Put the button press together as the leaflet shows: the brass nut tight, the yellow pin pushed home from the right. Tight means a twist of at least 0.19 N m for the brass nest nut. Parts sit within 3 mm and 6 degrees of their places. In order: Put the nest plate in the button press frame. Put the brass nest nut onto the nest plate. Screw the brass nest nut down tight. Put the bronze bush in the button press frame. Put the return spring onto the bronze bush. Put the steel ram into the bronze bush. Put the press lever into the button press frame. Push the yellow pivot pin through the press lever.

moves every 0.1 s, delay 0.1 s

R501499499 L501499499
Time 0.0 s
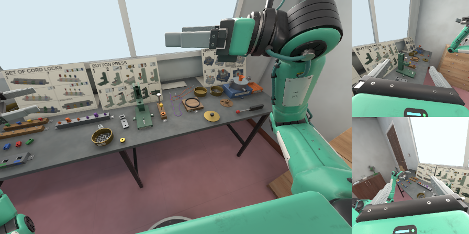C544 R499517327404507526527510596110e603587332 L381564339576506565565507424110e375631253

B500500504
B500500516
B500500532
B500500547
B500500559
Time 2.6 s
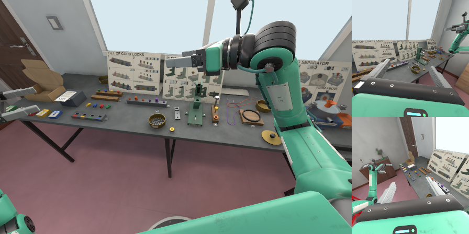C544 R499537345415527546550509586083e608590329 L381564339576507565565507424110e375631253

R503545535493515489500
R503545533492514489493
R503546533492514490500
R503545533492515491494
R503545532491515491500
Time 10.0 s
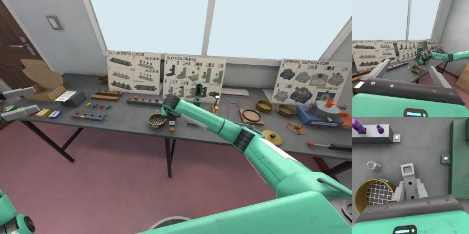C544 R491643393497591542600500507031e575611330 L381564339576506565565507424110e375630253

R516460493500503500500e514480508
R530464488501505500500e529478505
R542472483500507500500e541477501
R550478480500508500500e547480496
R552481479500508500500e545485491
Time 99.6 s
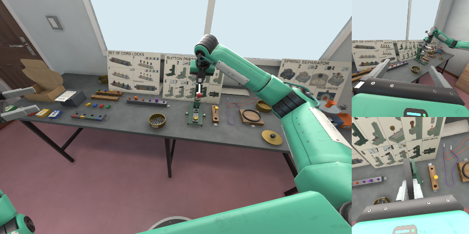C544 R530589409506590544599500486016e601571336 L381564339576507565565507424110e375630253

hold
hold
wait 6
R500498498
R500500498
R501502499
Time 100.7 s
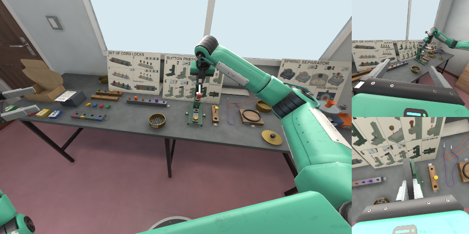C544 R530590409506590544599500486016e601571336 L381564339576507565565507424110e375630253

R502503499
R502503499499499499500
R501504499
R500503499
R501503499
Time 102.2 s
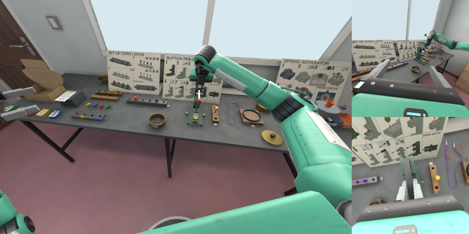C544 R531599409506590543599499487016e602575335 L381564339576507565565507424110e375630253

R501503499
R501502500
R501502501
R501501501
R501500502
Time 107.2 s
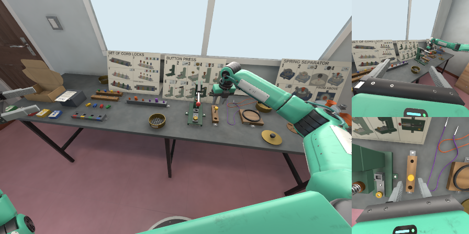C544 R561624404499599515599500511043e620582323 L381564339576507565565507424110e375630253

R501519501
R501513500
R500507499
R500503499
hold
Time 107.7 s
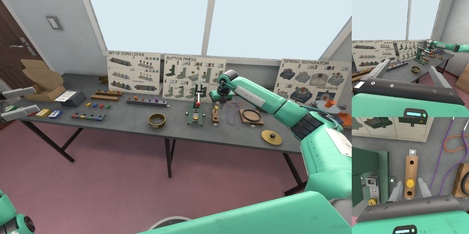C544 R561633405499599514599500511043e619585322 L381564339576507565565507424110e375630253

hold
R500499499500500500460
R500499499500500500460
R500499499500500500462
hold
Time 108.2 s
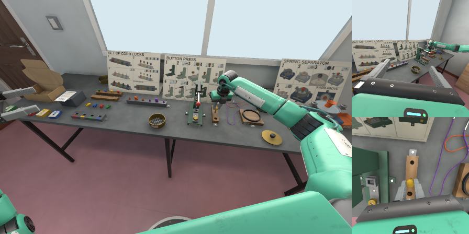C544 R561633405499599514599500511020e619585322 L381564339576507565565507424110e375630253

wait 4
R500487499
R500475499500500501500
R500467500501500505500
R499467501501500510500
R499474502501501514500
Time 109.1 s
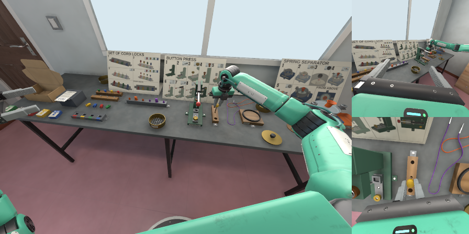C544 R561625405496599515599502511020e620583323 L381564339576506565565507424110e375630253

R499484503501501517500
R499490503502501519500
R499491503502501519500
R498491503502501519500
R499492503502501519500
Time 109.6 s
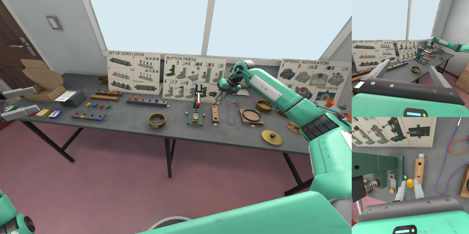C544 R560617407467593517594531510020e625583318 L381564339576507565565507424110e375630253

R499491503502501519500
R499490503502501519500
R499490503503501518500
R500491503503501518500
R500490504502501519500
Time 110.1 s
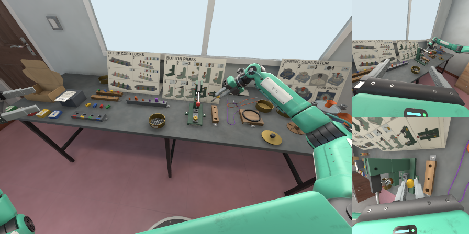C544 R559612409436574521577563510020e629589311 L381564339576507565565507424110e375630253

R500490504502501519500
R500490503503501518500
R500490503503501519500
R500489504502501519500
R501490504502501518500
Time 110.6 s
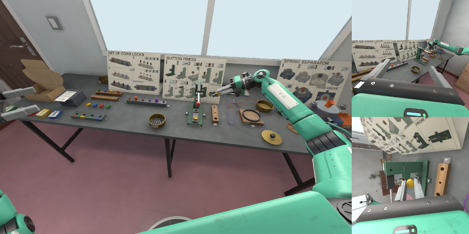C544 R559608411417551524554583512020e629595308 L381564339576507565565507424110e375630253

R501489504503501518500
R502489503503501519500
R502489503503501519500
R501490504503501519500
R497492506503501518500
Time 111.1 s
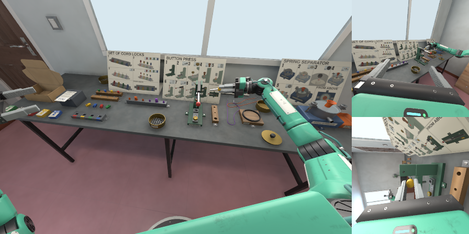C544 R560603413406520527524596514020e626604307 L381564339576507565565507424110e375630253

R491495507502501516500
R485498507502500510500
R483501505501500504500
R487501503
R494500501
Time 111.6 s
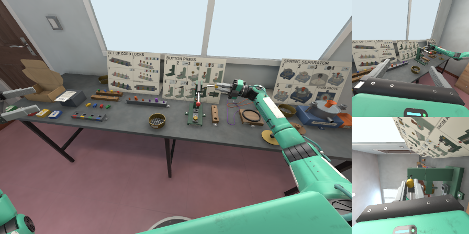C544 R555601417404497528502598518020e617611309 L381564339576507565565507424110e375630253

hold
hold
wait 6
R498499499
R495499499
R494499499
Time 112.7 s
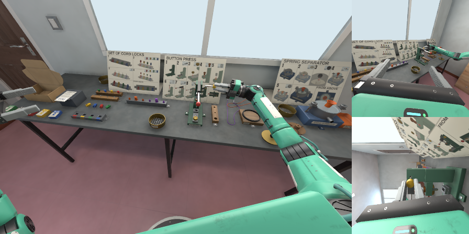C544 R553602418404497528502598517020e616612310 L381564339576507565565507424110e375630253

R494499499
R494499499
R494499499
R494499499
R495499500
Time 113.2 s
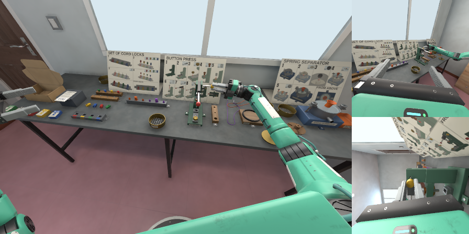C544 R550602418404497528502598517020e615612310 L381564339576507565565507424110e375630253

R495499500
R495499500
R494499499
R494499499
R495499500
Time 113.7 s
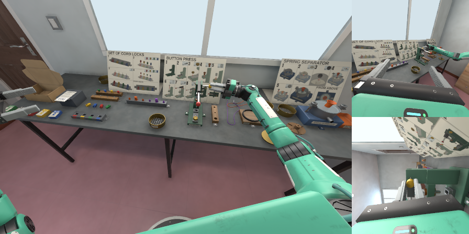C544 R547602418404497528502598517020e614613311 L381564339576507565565507424110e375630253

R495499500
R495499500
R494499499499501500500
R494499499
R495499500500500500500
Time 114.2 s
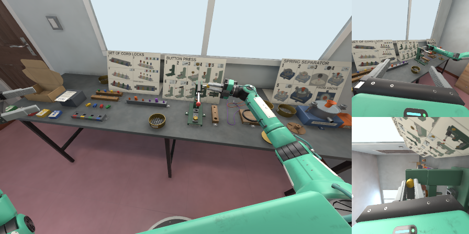C544 R544602419404497529502599517020e613613311 L381564339576507565565507424110e375630253

R494499500
R494499500
R494499499
R495499499
R495499500
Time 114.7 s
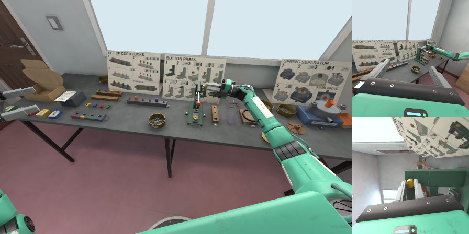C544 R541602419404497529502599517020e612613312 L381564339576507565565507424110e375630253

R495499500
R495499500
R494499499
R494499500
R494499500
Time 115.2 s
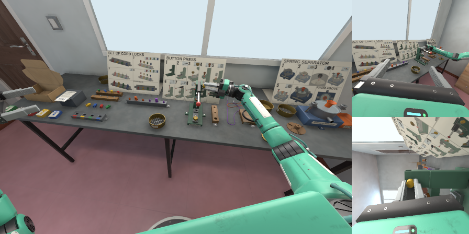C544 R538602419404497529502599517020e611614313 L381564339576507565565507424110e375630253

R495499499
R494499499
R494499499
R499499499
hold
hold
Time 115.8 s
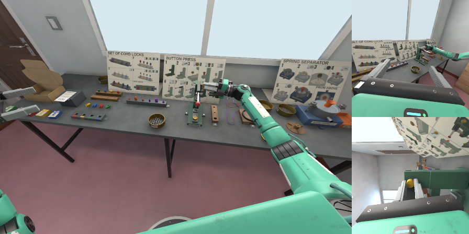C544 R538602419404497529502599517020e610614313 L381564339576507565565507424110e375630253

hold
hold
hold
R500499499
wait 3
R500499499500500500518
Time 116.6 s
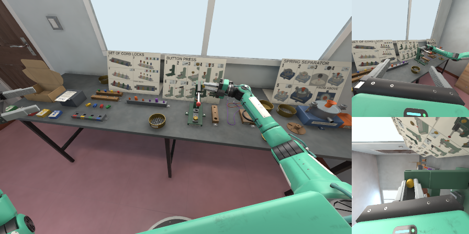C544 R538602419404497529502599517020e610614313 L381564339576507565565507424110e375630253

hold
hold
hold
hold
R509498497
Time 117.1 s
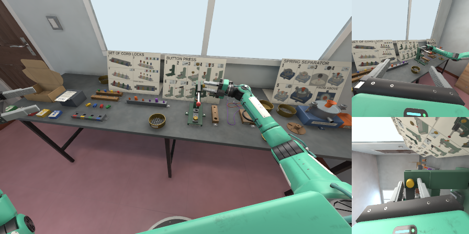C544 R538602419404497529502599517038e610614313 L381564339576507565565507424110e375630253

R519498495
R529495491501500497500
R532493486501499492500
R530489481502497488500
R524487479503497484500
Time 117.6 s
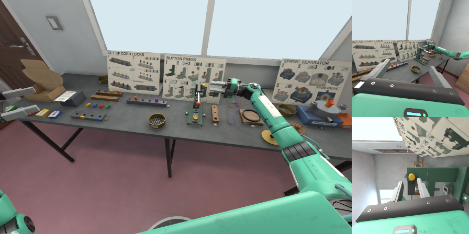C544 R550600415404504528509598518038e617611309 L381564339576507565565507424110e375630253

R521486477503497483500
R521487476503496482500
R523489475503496482500
R523490476503496483500
R522492477503497484500
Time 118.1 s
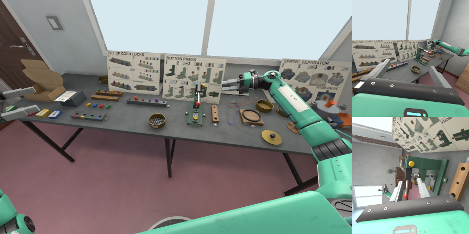C544 R563594403409535523540588526038e635595302 L381564339576507565565507424110e375630253

R520493479503497485500
R515495484503497489500
R509497489502498493500
R504499494
R502499497500500498500
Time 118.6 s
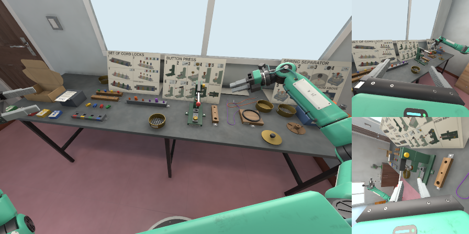C544 R570592396416549522554579531038e641587297 L381564339576507565565507424110e375630254

R501499498
hold
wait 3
R499499499
R498499499
hold
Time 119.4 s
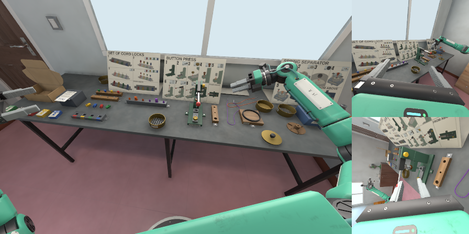C544 R570592396416550521554578531038e642587297 L381564339576507565565507424110e375630253

hold
hold
hold
hold
hold
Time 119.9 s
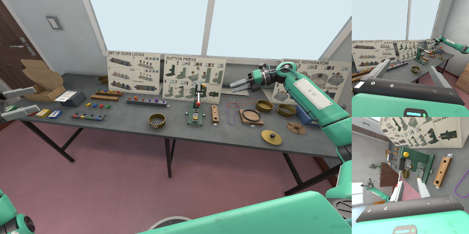C544 R570592396416550521554578531038e641587297 L381564339576507565565507424110e375630253

hold
hold
hold
hold
hold
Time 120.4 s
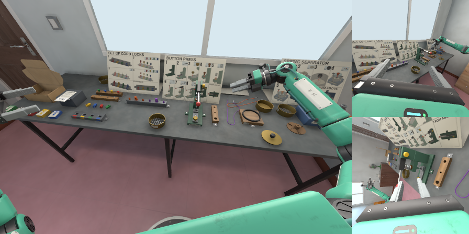C544 R570592396416550521554578531038e641587297 L381564339576507565565507424110e375630253

done
